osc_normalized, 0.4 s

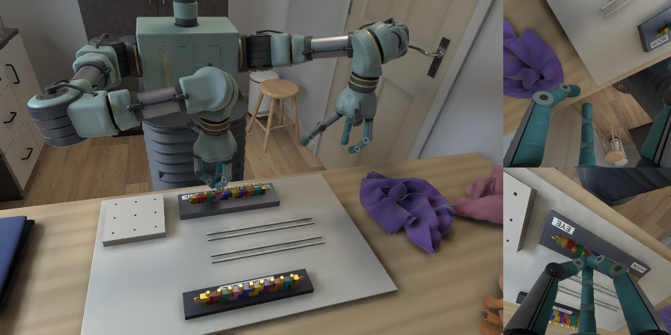R 422 11 87, 0 0 -100, 1 100 0, 0, tips 0 -7 147, 7 3 147, -5 4 146. L 427 334 162, 0 0 -100, -1 -100 0, 86, tips 0 111 126, 18 -10 146, -18 -10 147. Base. Camera 987 -84 584, -75 24 -62, 26 96 6

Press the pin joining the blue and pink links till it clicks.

[0.000, 0.048, -0.043, 0.000, 0.000, 0.000, 1.00, 0.000, 0.021, -0.015, -0.035, -0.020, -0.024, 0.026, -0.016, -0.022, -0.003, 0.000, 0.001, 0.000, 0.000, 0.000, -0.21, 0.000, 0.000, 0.000, 0.000, 0.000, 0.000, 0.000, 0.000, 0.000, 0.000, 0.000, 0.000]
